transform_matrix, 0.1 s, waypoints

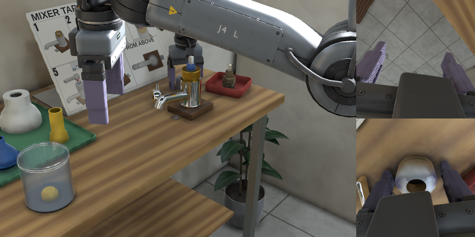R 373 -567 865, 0 0 -100, -91 -42 0, 79. L 427 114 1134, 0 0 -100, 0 -100 0, 94. Base. Camera 238 740 1453, 11 -87 -48, -99 -12 0
right matrix: 0.418 -0.908 0.000 0.373 -0.908 -0.418 -0.003 -0.567 0.003 0.001 -1.000 0.865; gripper: 0.079
left matrix: 1.000 0.000 0.000 0.427 0.000 -1.000 0.000 0.114 0.000 0.000 -1.000 1.134; gripper: 0.094
base: 0.000 0.000 0.000

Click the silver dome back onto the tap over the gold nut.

right matrix: 0.418 -0.908 0.000 0.372 -0.908 -0.418 -0.003 -0.566 0.003 0.001 -1.000 0.866; gripper: 0.045
left matrix: 1.000 0.000 0.000 0.426 0.000 -1.000 0.000 0.114 0.000 0.000 -1.000 1.134
